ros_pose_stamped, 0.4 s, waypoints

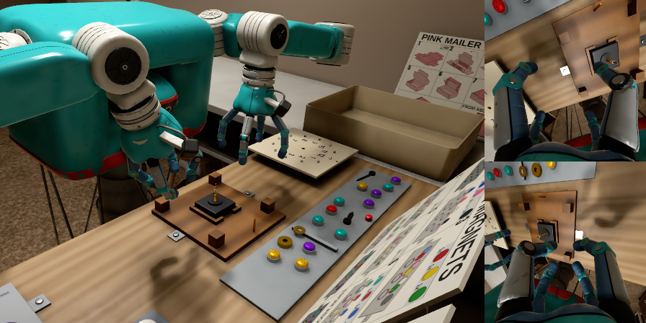R 362 -164 125, 3 41 -91, -76 -59 -28, 37, tips 0 -25 123, 25 0 123, 0 25 123, -25 0 123. L 364 45 109, 1 -4 -100, 34 -94 4, 106, tips 0 60 123, 59 0 123, 0 -59 123, -60 0 123. Base. Camera 735 -515 419, -51 73 -46, 80 60 6
right_pose: {position: {x: 0.3620, y: -0.1642, z: 0.1247}, orientation: {x: -0.888, y: 0.410, z: 0.075, w: 0.194}}
right_gripper: {position: 0.0372}
right_thumb: {thumb_x: 0.0000, thumb_y: -0.0253, thumb_z: 0.1228}
right_index: {index_x: 0.0248, index_y: 0.0000, index_z: 0.1233}
right_middle: {middle_x: 0.0000, middle_y: 0.0252, middle_z: 0.1231}
right_ring: {ring_x: -0.0249, ring_y: 0.0000, ring_z: 0.1232}
left_pose: {position: {x: 0.3640, y: 0.0449, z: 0.1088}, orientation: {x: 0.985, y: 0.172, z: -0.001, w: 0.020}}
left_gripper: {position: 0.1058}
left_thumb: {thumb_x: 0.0000, thumb_y: 0.0598, thumb_z: 0.1233}
left_index: {index_x: 0.0594, index_y: 0.0000, index_z: 0.1230}
left_middle: {middle_x: 0.0000, middle_y: -0.0594, middle_z: 0.1232}
left_ring: {ring_x: -0.0597, ring_y: 0.0000, ring_z: 0.1235}
base: {forward: 0.0000, left: 0.0000, turn_left: 0.000}

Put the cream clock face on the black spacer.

right_pose: {position: {x: 0.3608, y: -0.0159, z: 0.1131}, orientation: {x: -0.888, y: 0.410, z: 0.076, w: 0.194}}
right_gripper: {position: 0.0377}
right_thumb: {thumb_x: 0.0000, thumb_y: -0.0256, thumb_z: 0.1229}
right_index: {index_x: 0.0251, index_y: 0.0000, index_z: 0.1234}
right_middle: {middle_x: 0.0000, middle_y: 0.0256, middle_z: 0.1232}
right_ring: {ring_x: -0.0252, ring_y: 0.0000, ring_z: 0.1233}
left_pose: {position: {x: 0.3696, y: 0.1923, z: 0.0907}, orientation: {x: 0.966, y: 0.255, z: -0.015, w: 0.046}}
left_gripper: {position: 0.1057}
left_thumb: {thumb_x: 0.0000, thumb_y: 0.0597, thumb_z: 0.1233}
left_index: {index_x: 0.0597, index_y: 0.0000, index_z: 0.1230}
left_middle: {middle_x: 0.0000, middle_y: -0.0593, middle_z: 0.1233}
left_ring: {ring_x: -0.0598, ring_y: 0.0000, ring_z: 0.1237}
base: {forward: 0.0001, left: 0.0000, turn_left: -0.001}
